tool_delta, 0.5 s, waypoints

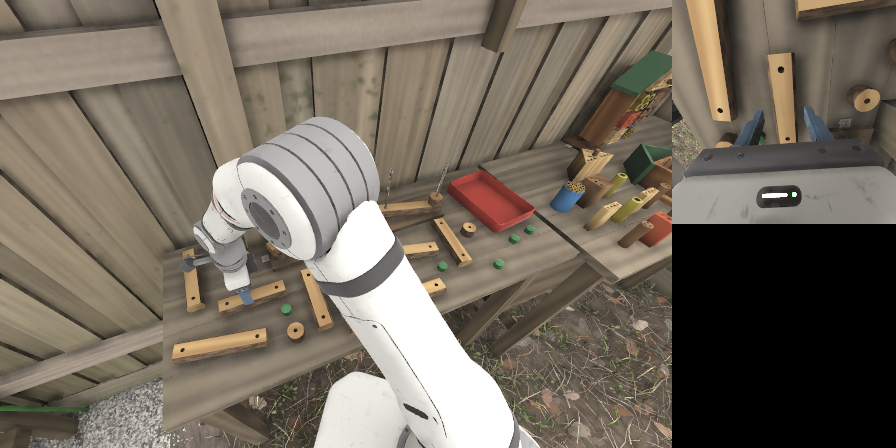R -228 642 359, 0 100 0, -37 0 93, 58. Base. Head 16 48. Camera 713, 0 74 67, 100 0 0

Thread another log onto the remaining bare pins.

R500501548 B500500500 E499500
